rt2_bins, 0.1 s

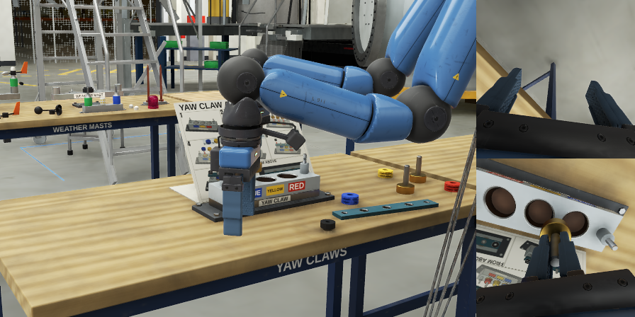R 569 -128 136, 0 0 -100, 32 95 0, 15. L 491 408 148, 0 0 -100, 0 100 0, 94. Base. Camera 303 1332 463, 20 -95 -22, -98 -21 1

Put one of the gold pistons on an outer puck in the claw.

0 131 135 125 128 128 128 255 128 128 128 128 128 128 0 128 128 128
